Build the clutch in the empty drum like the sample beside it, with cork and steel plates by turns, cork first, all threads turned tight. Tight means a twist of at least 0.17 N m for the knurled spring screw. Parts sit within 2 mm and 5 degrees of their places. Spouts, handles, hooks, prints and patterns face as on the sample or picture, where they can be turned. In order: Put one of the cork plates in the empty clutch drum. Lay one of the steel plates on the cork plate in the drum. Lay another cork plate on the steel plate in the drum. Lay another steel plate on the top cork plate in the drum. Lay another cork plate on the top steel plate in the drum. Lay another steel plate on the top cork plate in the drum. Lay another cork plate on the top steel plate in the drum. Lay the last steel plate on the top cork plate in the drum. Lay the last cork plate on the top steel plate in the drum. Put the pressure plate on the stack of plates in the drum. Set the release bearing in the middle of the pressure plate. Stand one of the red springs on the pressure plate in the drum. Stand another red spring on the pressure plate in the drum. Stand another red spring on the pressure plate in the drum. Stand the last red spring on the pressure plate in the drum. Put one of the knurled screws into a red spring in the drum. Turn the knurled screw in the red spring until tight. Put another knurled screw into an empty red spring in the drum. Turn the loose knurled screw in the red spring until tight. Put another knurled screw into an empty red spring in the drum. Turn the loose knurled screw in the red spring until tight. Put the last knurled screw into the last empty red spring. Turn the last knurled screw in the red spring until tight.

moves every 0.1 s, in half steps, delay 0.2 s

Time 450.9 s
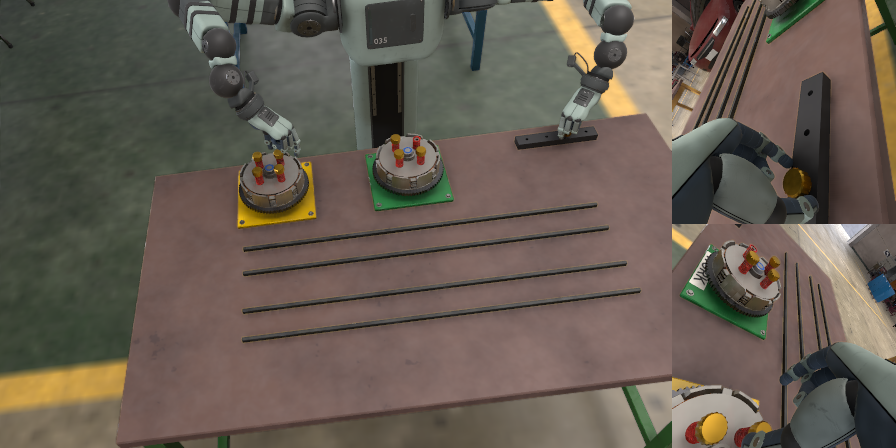C551 R453722486500600500591500458035t512506605i512572606m505536562r491534555e402666556 L626754518500600500568500573020t513483604i513438605m505463562r492466555e646700599

hold
Lt500496500i500505500
Lt500497500i500505500
Lt500497500i500505500
Lt499500500i500502499
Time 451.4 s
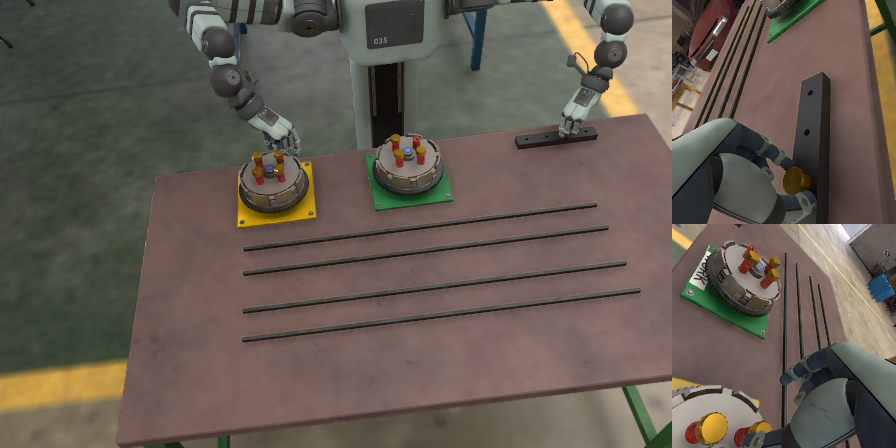C551 R453722486500600500591500458035t512506605i512572606m505536562r491534555e402666556 L626754518500600500568500573013t513479604i513444606m505463562r492466555e646700599

Lt500494499i501507498m500500499
Lt501487497i502513496m500500497r500500498
Lt502483495i502516495
Lm500500497r500500497
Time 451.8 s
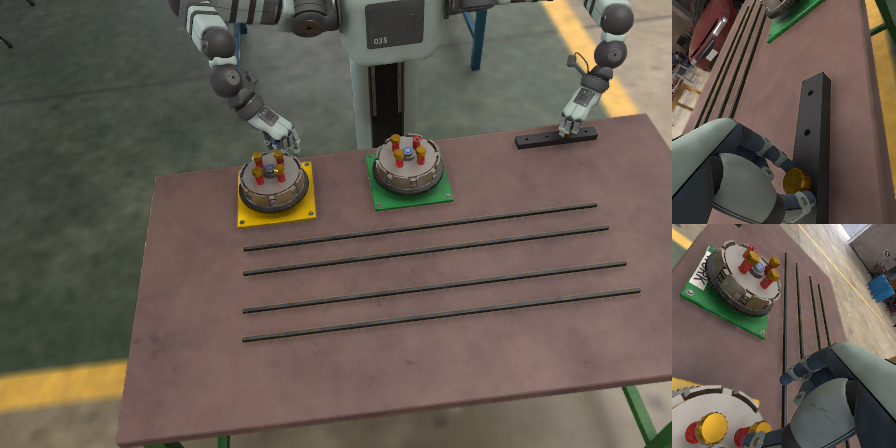C551 R453722486500600500591500458035t512506605i512572606m505536562r491534555e402666556 L626754518500600500568500573012t513479604i513446605m505463561r492466555e646700599

Lt501483495i502516494m500500497
Lt501486496i502514495r500500498
Lt500491498i501509497m500500497r500500498
Lt501493498i501507498r500500498
Lm500500498r500500498
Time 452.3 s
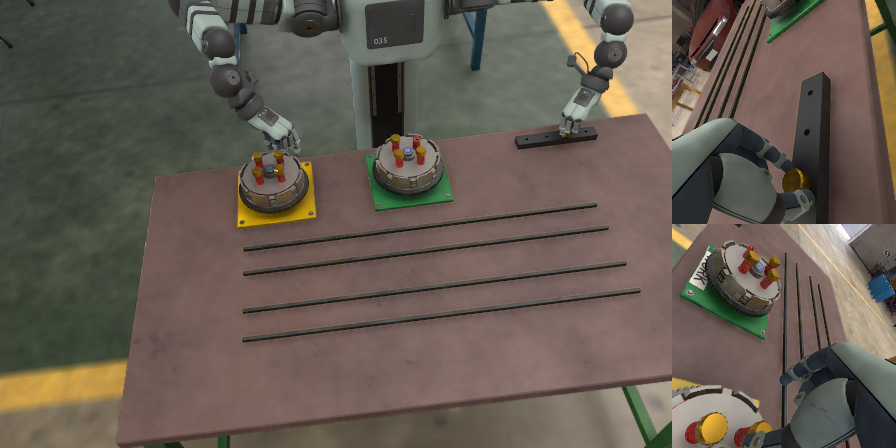C551 R453722486500600500591500458035t512506605i512572606m505536562r491534555e402666556 L626754518500600500568500573010t513477604i513447605m505463557r492466552e646700599

L500498500m500500498r500499498
L500494500
L500480500
L498464500
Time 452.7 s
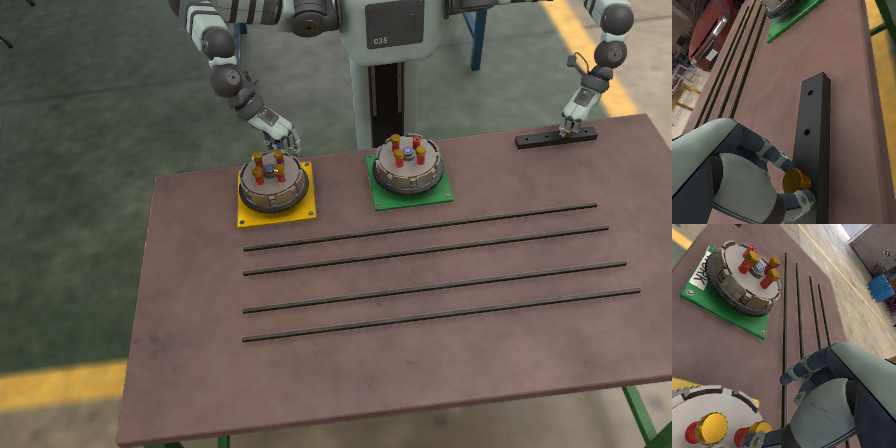C551 R453722486500600500591500458035t512506605i512572606m505536562r491534555e402666556 L626754518500600500568500573011t513478604i513446605m505463554r492466549e646700599

L486448499r499499499
L468436497
L446436492t500491498i501508498
L426440489t500489498i501510497
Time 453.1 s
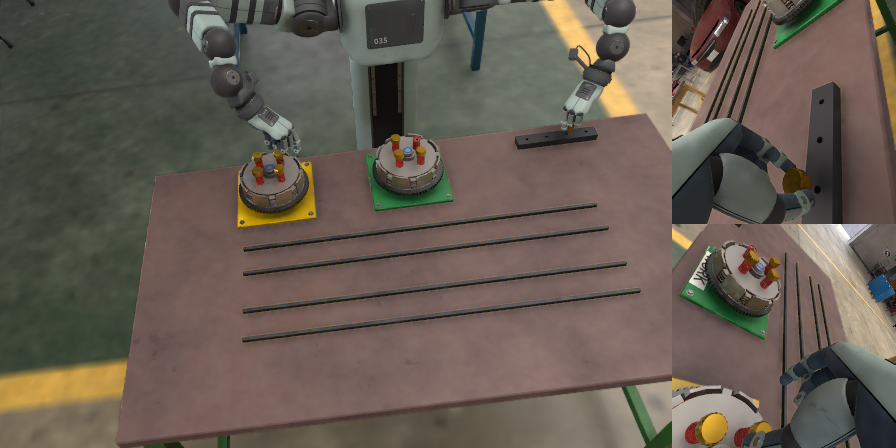C551 R453722486500600500591500458035t512506605i512572606m505536562r491534555e402666556 L625747518500600500568500573011t513478604i513446605m505463553r492465548e647699598

L413448486t501488497i502512496
L407456486500500502500t501486497i502514496
L405464486t501485496i502515495m500499499
L405468484498498502500t502483495i503517494
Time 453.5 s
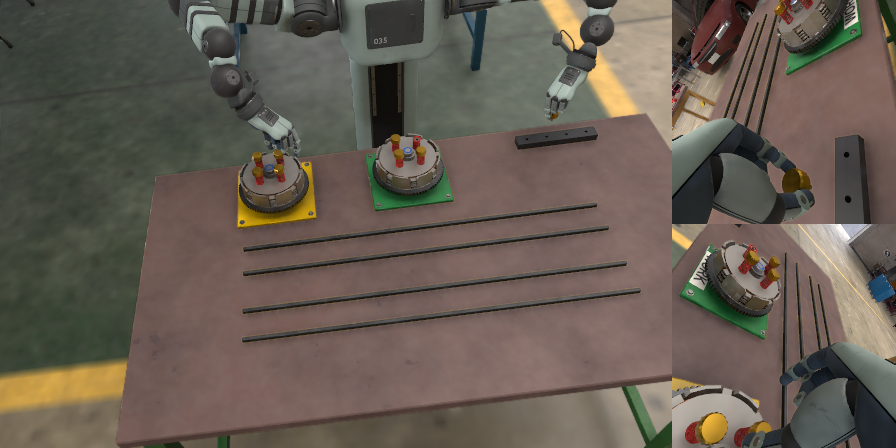C551 R453722486500600500591500458035t512506605i512572606m505536562r491534555e402666556 L610734515500600500568500574011t513478604i513446605m505463553r491464547e647694592

L401470484
L401474484t501488497i502512497r500499499
L401478484t500493498i501507498e477452419
L401480484
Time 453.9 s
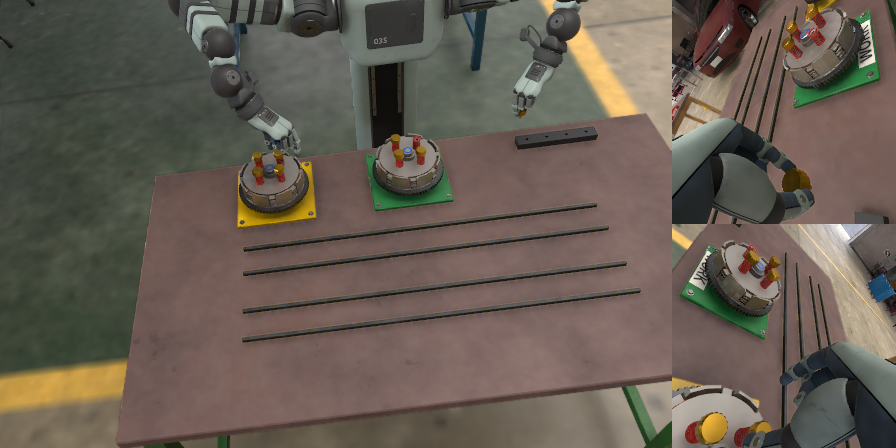C551 R453722486500600500591500458035t512506605i512572606m505536562r491534555e402666556 L589727511500600499567501574010t513477604i513447605m505462553r491464547e647685581

L401484484m500500501r500501501
L401484484t501492498
L401486486
L401490484498498502500
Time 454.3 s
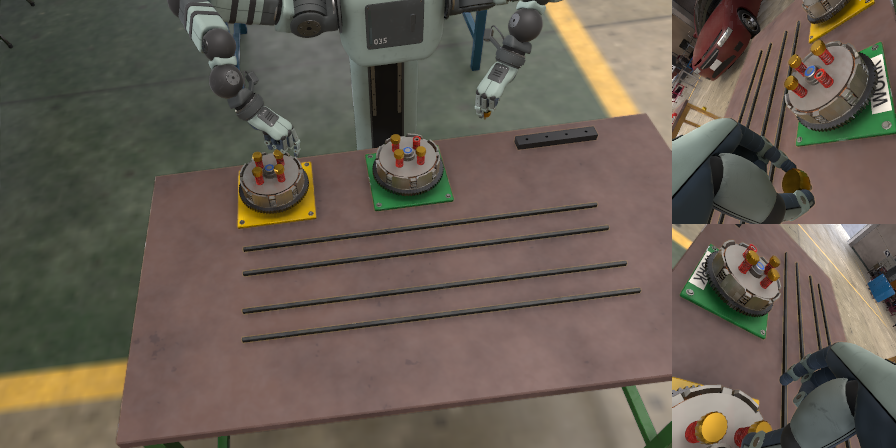C551 R453722486500600500591500458035t512506605i512572606m505536562r491534555e402666556 L567723507499600500567501574011t512478604i513446605m505462553r491464547e640674562

L401492484e423462421
L405496484e419470426
L415502486e421478439
L428510489e432488451
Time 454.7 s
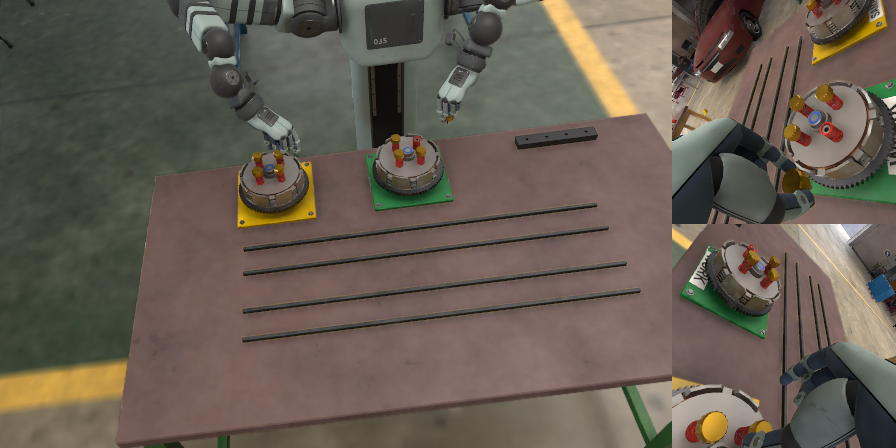C551 R453722486500600500591500458035t512506605i512572606m505536562r491534555e402666556 L544721504499600499567502574011t513478604i513446605m505462553r491464548e625663544

L458522494e457504466
L486528499e483516479
L500520502
hold
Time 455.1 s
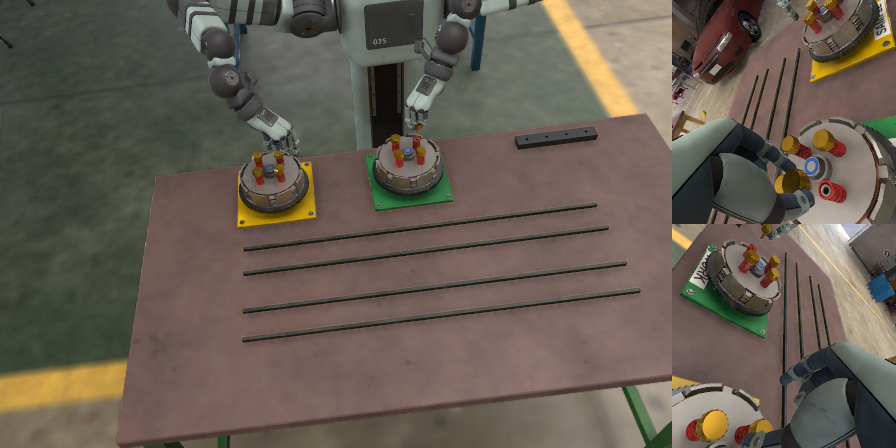C551 R452722485500600500591500458035t512506605i512572606m505536562r491534555e402666556 L529724501499600499567501574011t513478604i513446605m505462553r491464548e611660534

hold
hold
hold
hold
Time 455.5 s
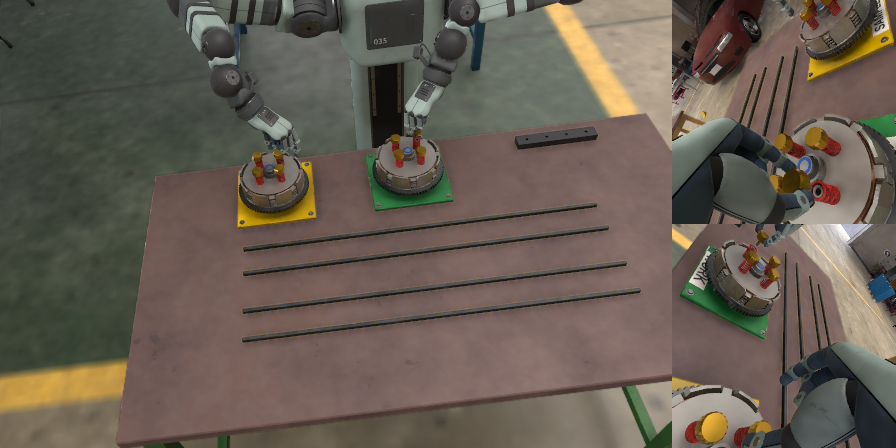C551 R453722486500600500591500458035t512506605i512572606m505536562r491534555e402666556 L528727501498600499567502574011t513478604i513446605m505462553r491464548e610662532

L506500502
hold
hold
hold
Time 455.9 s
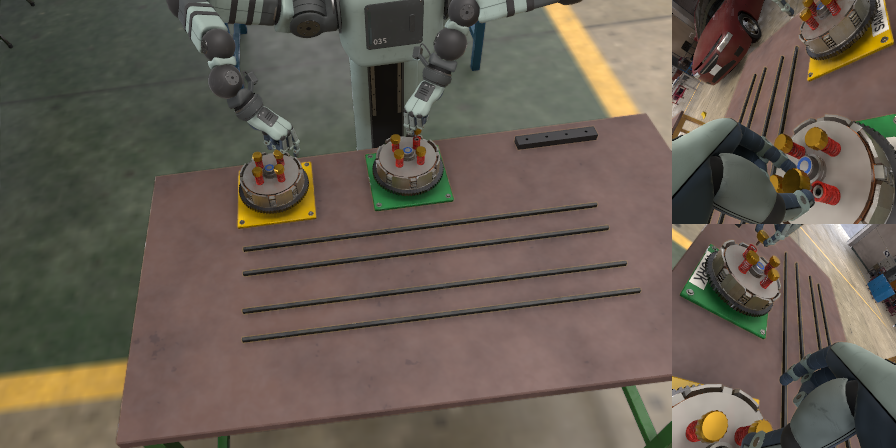C551 R453722486500600500591500458035t512506605i512572606m505536562r491534555e402666556 L529727501498600499567502574011t513478604i513446605m505462553r491464548e611662532

L502500504
L502504504
L502508504498500498500
L502510504
L502510502
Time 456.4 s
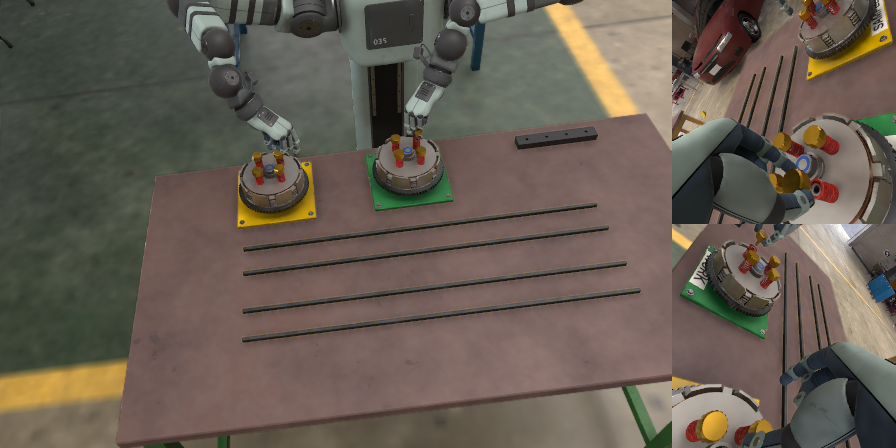C551 R453722486500600500591500458035t512506605i512572606m505536562r491534555e402666556 L529727501498600499567502574011t513478604i513446605m505462553r491464548e611662532

L502510502
L502508502
L502508502
L500506502
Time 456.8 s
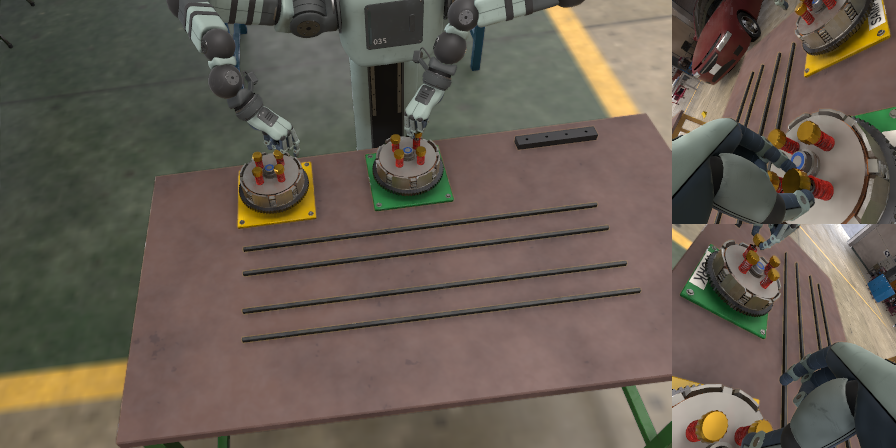C551 R453722486500600500591500458035t512506605i512572606m505536562r491534555e402666556 L529730501499600498567502574011t513478604i513446605m505462553r491464548e610663531

hold
hold
hold
Lt501496499i500504499
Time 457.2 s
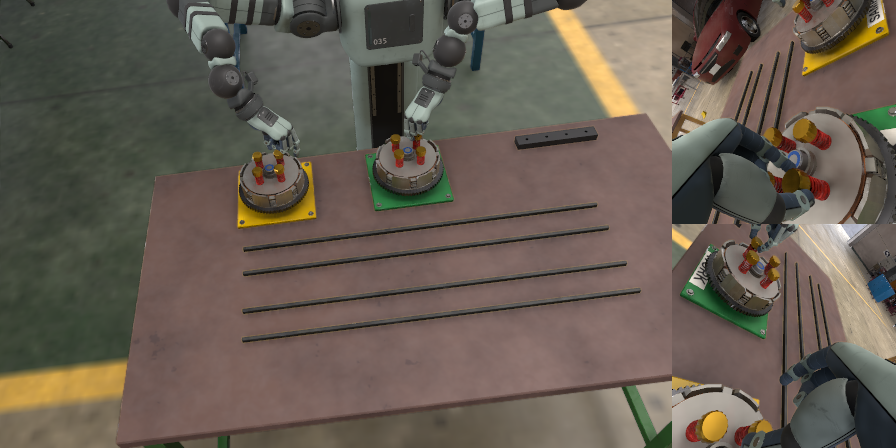C551 R453722486500600500591500458035t512506605i512572606m505536562r491534555e402666556 L529731501499600498567502574013t513479604i513445606m505462553r491464548e610663531

Lt500501500i500501500
Li500499500
hold
Lt500501500i500499500
Li500499500
L502500502t500505500i500495500
Li500495500m500500502r500501504
Lt500503500i500496500m500502506r501502505
Lt500500501m500502506r501501505
L512498507t500499500m500501506r500501504
